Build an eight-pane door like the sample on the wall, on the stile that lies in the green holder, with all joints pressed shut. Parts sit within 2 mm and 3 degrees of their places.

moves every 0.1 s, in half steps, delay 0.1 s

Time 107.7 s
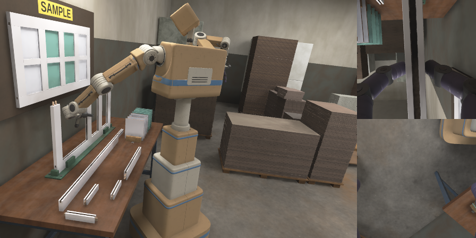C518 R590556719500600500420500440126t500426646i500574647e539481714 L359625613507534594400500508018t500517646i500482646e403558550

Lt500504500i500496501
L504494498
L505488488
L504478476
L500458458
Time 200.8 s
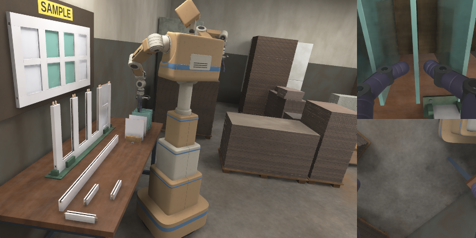C518 R595540776500600500420500440126t500426646i500574647e543464770 L429640717500600498492498400016t500517646i500484646e422534679

hold
Lt500494500i500504501
hold
Lt500494499i500504500
Lt500494500i500506500
Lt500495500i500506500
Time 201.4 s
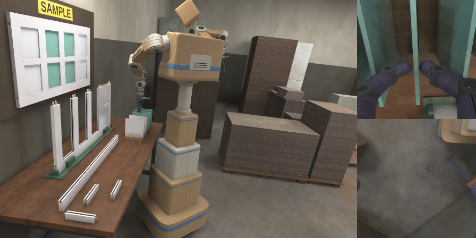C518 R595540776500600500420500440126t500426646i500574647e543464770 L429640717500600498492498400007t500511646i500487647e422534678

Lt500495500i500506500
Lt500494497i500510496
Lt500482489i500527483
Lt500472480i500541469
Lt500470479i500543466
Lt500470479
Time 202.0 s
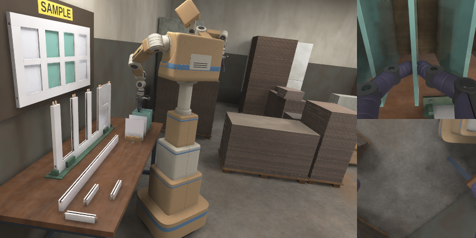C518 R595540776500600500420500440126t500426646i500574647e543464770 L429640717500600498492498400000t500506645i500491646e422534678

hold
Lt500471480
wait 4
L498496496
hold
L498494496
hold
L500496496
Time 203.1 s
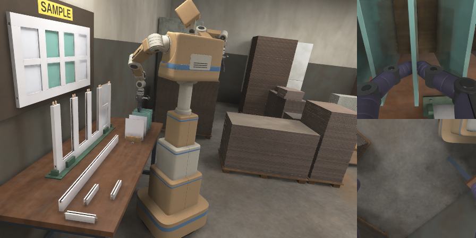C518 R595540776500600500420500440126t500426646i500574647e543464770 L429640717500600498492498400000t500506645i500491646e422534678

L500496496
L502486496
L502470498e488478505
L502446498
L502426498498498500500
L502414498
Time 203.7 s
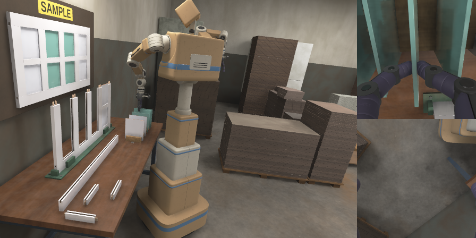C518 R595540776500600500420500440126t500426646i500574647e543464770 L429635718500600498492498400000t500506645i500491646e418530678

L502408498
L502408498
L500408500
L500408500e485440507
L500406500e487422511
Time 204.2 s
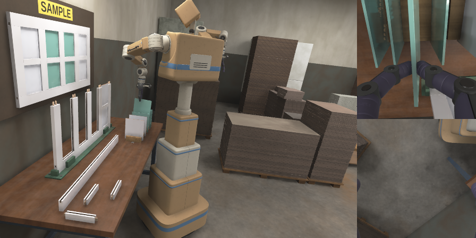C518 R594540776500600500420500440126t500426646i500574647e543464770 L429612718499600498493498400000t500506645i500491646e410518677

L494410497498496500500e489418507
L481412492500490500500e483418493
Re494502499 L456412482502476498500e474412474
L433414472502464498500e470414458
L429426470502462498500e474428454
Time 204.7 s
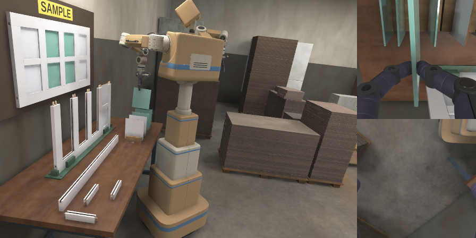C518 R595540776500600500420500440126t500426646i500574647e543464770 L425589717499600499501499400000t500506645i500491646e404497674

L437438473502466498500e483448461
L454456482500474500500
L471470489500482500500
L489484493
L498492496
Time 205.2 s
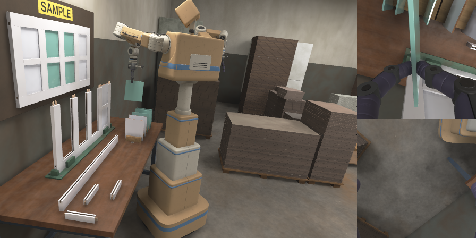C518 R594540776500600500420500440126t500426646i500574647e543464770 L411576712500600500528500404000t500506645i500491646e399484664

hold
hold
hold
hold
L502498498
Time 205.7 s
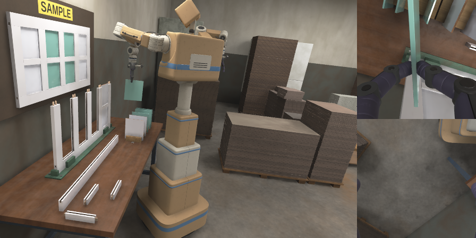C518 R594540776500600500420500440126t500426646i500574647e543464770 L411575712500600500528500404000t500506645i500491646e399484664

Li500543466
hold
hold
B498503504
B491510514
B482519527
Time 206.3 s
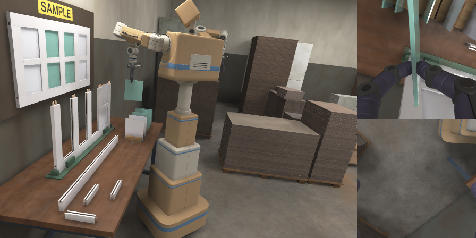C518 R593540776500600500421500439126t500426646i500574647e542464770 L410575711500600500529500404000t500506645i500491646e399484663

B473527539
L497496486 B468533548
B467535550
B468533547
B475526537
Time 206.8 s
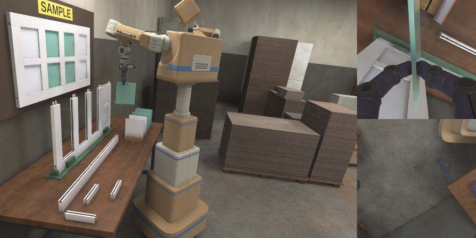C518 R573539763500600500431500428126t500426646i500574647e525464753 L402575670500600501543500410000t500506645i500491646e397484626

B484517525
hold
hold
hold
hold
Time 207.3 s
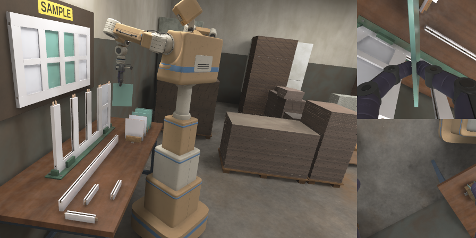C518 R566540760500600499435500424126t500426646i500574647e517464743 L401576658500600500548500413000t500506645i500491646e400484608

hold
hold
hold
hold
L497486494500496500500
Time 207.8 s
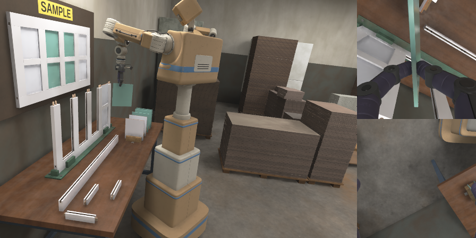C518 R566540759500600500435500424126t500426646i500574647e517464743 L401575657500600500548500413000t500506645i500491646e400484607

R502498498 L490472483500490500500
L480450467502480500500e500462466
L472432454502472500500e502450452
L463412443504464501500e508438439
L456400436504458501500e513436433
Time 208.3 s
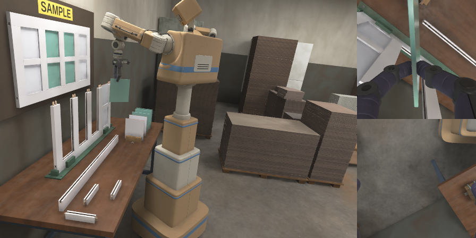C518 R566540759500600500435500424126t500426646i500574647e517464743 L396564650499600501562502421000t500506645i500491646e399478600

L450394433502454498500e520434436
L446394434502450498500e525442447
L441404444502448500500e527450465
L436414451502448500500e524460485
L438434466502452500500e515474506
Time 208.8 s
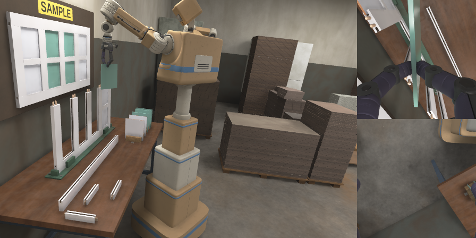C518 R566540759500600500435500424126t500426646i500574647e517464743 L381539635498600505589504455000t500506645i500491646e405462583

L440456480502458500500e509482525
L437474490500460502500
L434486495500462502500
L450508497500474502500t500472481i500544465
L468526500
